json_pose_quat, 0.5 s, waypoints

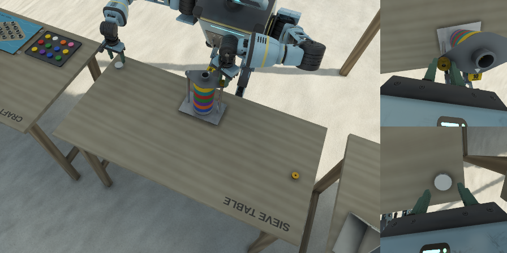R 367 -560 58, 0 0 -100, 0 -100 0, 66. L 441 88 257, -1 0 -100, -37 -93 0, 29. Base. Camera 1266 298 1241, -48 -21 -85, -42 91 1
{"right": {"position": [0.367, -0.560, 0.058], "rotation": [0.002, 1.000, 0.002, -0.001], "gripper": 0.066}, "left": {"position": [0.441, 0.088, 0.257], "rotation": [0.002, 0.982, -0.190, -0.002], "gripper": 0.029}, "base": [0.000, 0.000, 0.000]}

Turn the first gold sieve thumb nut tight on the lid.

{"right": {"position": [0.367, -0.559, 0.058]}, "left": {"position": [0.442, 0.088, 0.257], "rotation": [0.005, 0.747, -0.665, 0.000], "gripper": 0.000}}
